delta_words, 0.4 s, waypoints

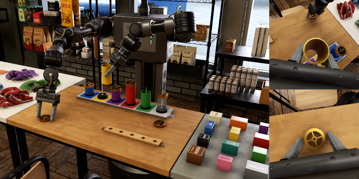R -434 652 1220, -14 93 -35, -93 0 37, 73. L -149 476 1366, -66 71 -25, -35 0 94, 51. Base. Camera 669, 0 38 92, 100 -1 0

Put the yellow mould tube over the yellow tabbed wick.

R right 0 L left 32 up 7 away 78 cw 6 close 4 B500500500
